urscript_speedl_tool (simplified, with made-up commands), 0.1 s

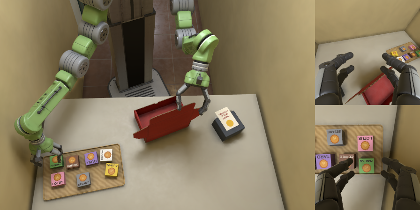R -432 1179 286, 7 95 -30, -98 0 -22, 67, tips 18 -42 146, 18 42 147, -18 42 147, -18 -42 147. L 171 899 424, -16 64 -75, -98 0 20, 68, tips 18 42 147, 18 -42 147, -18 -42 147, -18 42 147. Base. Camera 1288, 4 90 43, 100 -5 0

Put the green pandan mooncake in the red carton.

right: speedl(in_tool([-0.019, -0.003, 0.089, 0.00, 0.00, 0.00]), a=5)
right: rq_move(118)
right: set_thumb([0.000, 0.000, 0.000])
right: set_index([0.000, 0.000, 0.000])
right: set_middle([0.000, 0.000, 0.000])
right: set_ring([0.000, 0.000, 0.000])
left: speedl(in_tool([0.000, 0.000, 0.000, 0.00, 0.00, 0.00]), a=5)
left: rq_move(117)
left: set_thumb([0.000, 0.000, 0.000])
left: set_index([0.000, 0.000, 0.000])
left: set_middle([0.000, 0.000, 0.000])
left: set_ring([0.000, 0.000, 0.000])
set_base([0.000, 0.000, 0.00])
